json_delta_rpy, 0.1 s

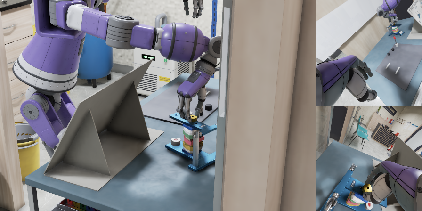R 523 -429 139, 1 0 -100, -69 -72 0, 18, tips 15 30 124, 23 64 125, 6 61 124, -10 43 56. L 448 266 292, 0 0 -100, -71 71 0, 39, tips 15 -20 124, 24 -73 125, 7 -74 126, -10 -41 66. Base. Camera 647 -1857 798, -15 90 -40, 99 16 0

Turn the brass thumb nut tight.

{"right": {"position": {"x": 0.1, "y": 0.0, "z": 1.0}, "rotation": {"roll": 0.0, "pitch": 0.1, "yaw": 3.3}, "thumb": {"thumb_x": -1.1, "thumb_y": -1.3, "thumb_z": 0.2}, "index": {"index_x": -1.0, "index_y": 1.1, "index_z": 0.1}, "middle": {"middle_x": 0.0, "middle_y": 1.0, "middle_z": 0.0}}}
